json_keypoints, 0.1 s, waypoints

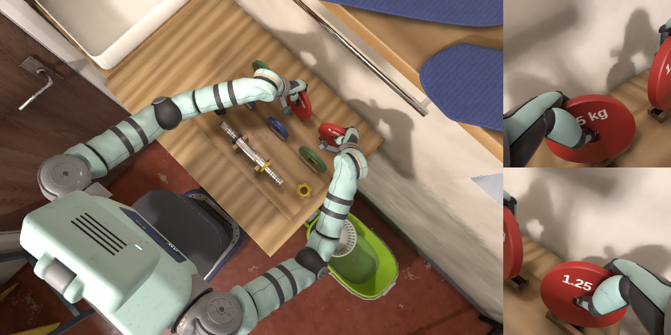R 664 -189 115, 2 35 -94, 100 -4 1, 0, tips 13 35 102, 18 43 105, 6 39 103. L 676 -26 113, -3 -34 -94, -99 11 0, 0, tips 11 -35 102, 18 -42 105, 3 -39 102. Base. Camera 313 -148 1067, 10 10 -99, 65 -76 -1
{"right": {"points": [661.2, -231.5, 227.1, 653.5, -189.0, 114.7, 673.5, -189.8, 114.9], "thumb": [12.6, 35.2, 102.4], "index": [17.8, 42.6, 104.7], "middle": [6.0, 39.4, 102.6]}, "left": {"points": [680.0, 14.7, 225.8, 666.2, -24.7, 112.9, 686.1, -26.8, 113.0], "thumb": [10.8, -35.5, 102.2], "index": [17.8, -41.6, 105.2], "middle": [3.2, -39.0, 102.1]}, "base": [0.0, 0.0, 0.000]}

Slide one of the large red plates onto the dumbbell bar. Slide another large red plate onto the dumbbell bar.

{"right": {"points": [656.0, -208.9, 299.1, 641.8, -190.7, 180.9, 661.8, -186.3, 181.0], "thumb": [17.8, 63.3, 85.8], "index": [15.8, 20.4, 91.8], "middle": [4.6, 33.2, 98.9]}, "left": {"points": [658.7, 6.6, 287.1, 642.3, -7.9, 168.7, 661.2, -15.2, 168.7], "thumb": [17.8, -63.6, 85.1], "index": [14.6, -17.4, 90.3], "middle": [3.7, -33.3, 98.4]}, "base": [0.5, 0.1, 0.000]}
